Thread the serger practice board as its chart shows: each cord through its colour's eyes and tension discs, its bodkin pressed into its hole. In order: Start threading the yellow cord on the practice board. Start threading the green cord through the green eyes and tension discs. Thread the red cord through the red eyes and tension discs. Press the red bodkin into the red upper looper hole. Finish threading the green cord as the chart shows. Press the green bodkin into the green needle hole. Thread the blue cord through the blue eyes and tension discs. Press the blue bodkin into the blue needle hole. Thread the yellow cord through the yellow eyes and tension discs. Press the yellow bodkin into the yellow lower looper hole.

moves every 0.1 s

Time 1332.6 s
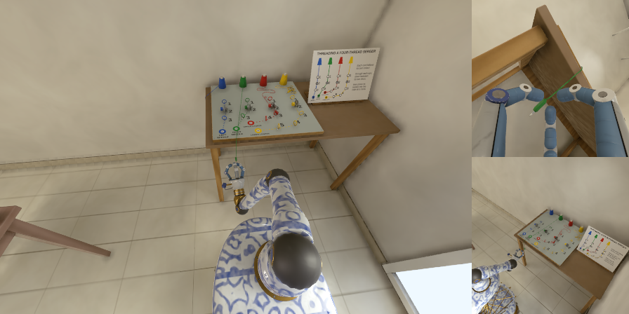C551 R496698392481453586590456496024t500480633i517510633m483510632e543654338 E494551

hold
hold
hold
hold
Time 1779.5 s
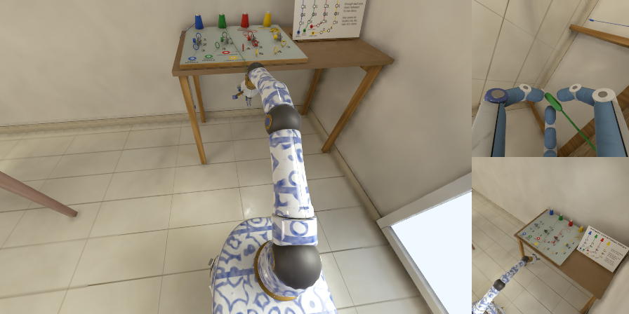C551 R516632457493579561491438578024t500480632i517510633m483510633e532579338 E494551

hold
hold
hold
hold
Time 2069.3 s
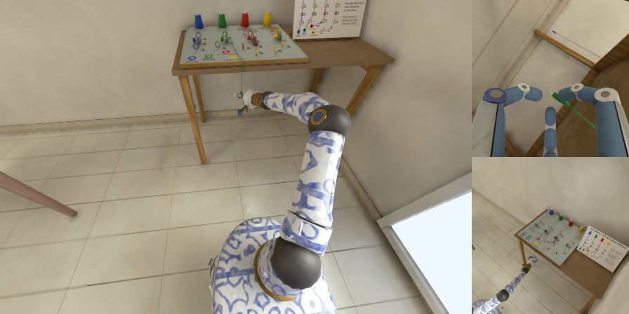C551 R510633453463547580480412543028t500478633i519511632m481511633e558574331 E494551

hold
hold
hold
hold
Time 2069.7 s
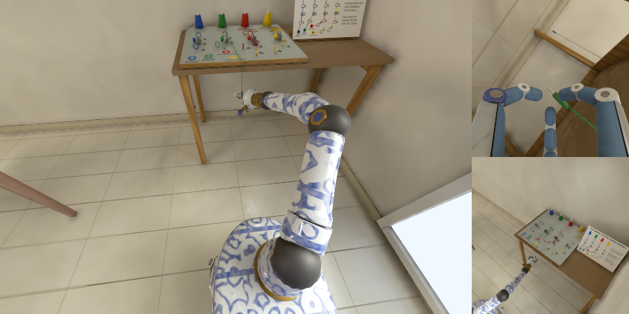C551 R510633453463547580480412543028t500478633i519511632m481511633e558574331 E494551

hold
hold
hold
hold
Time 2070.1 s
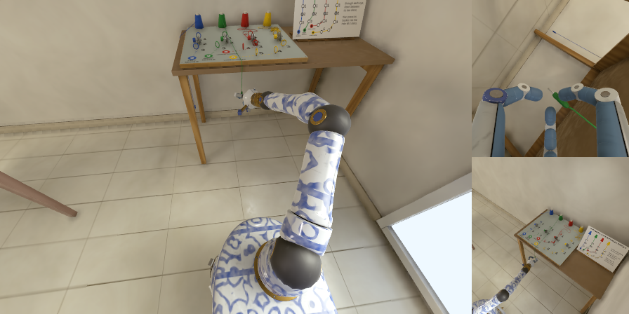C551 R510633453463547580480412543028t500478633i519511632m481511633e558574331 E494551

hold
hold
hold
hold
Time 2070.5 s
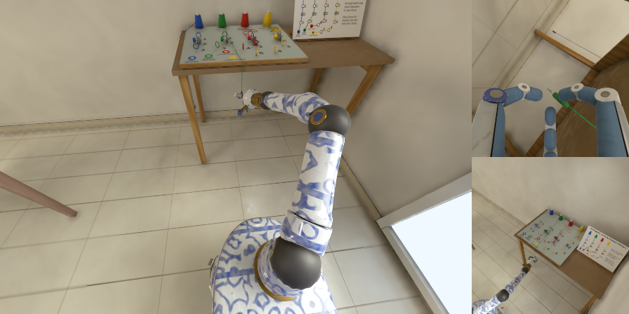C551 R510633453463547580480412543028t500478633i519511632m481511633e558574331 E494551

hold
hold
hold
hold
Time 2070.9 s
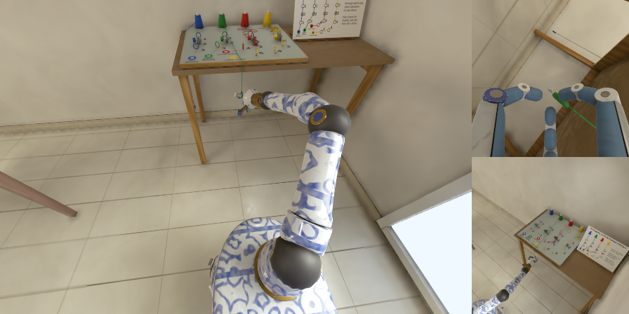C551 R510633453463547580480412543028t500478633i519511632m481511633e558574331 E494551

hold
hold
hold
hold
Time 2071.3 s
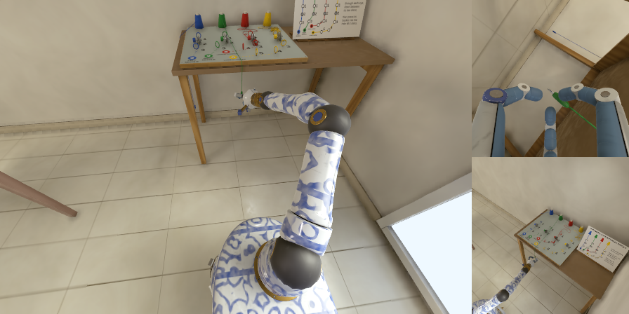C551 R510633453463547580480412543028t500478633i519511632m481511633e558574331 E494551

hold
R500495500
R500491500499500499500
R500489500498500499500
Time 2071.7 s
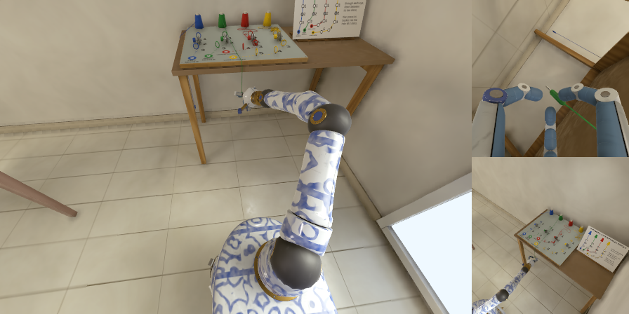C551 R510631453464548580480412544028t500478633i519511632m481511633e558573331 E494551

R499489500498500499500
R499488500
R500489500498500499500
R500489500
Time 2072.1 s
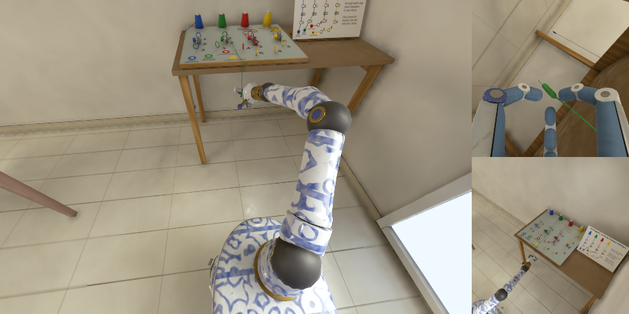C551 R510626453464551578479414546028t500478633i519511632m481511633e556570330 E494551

R500489500498500500500
R500489500498500499500
R500489500
R499494501499500500500
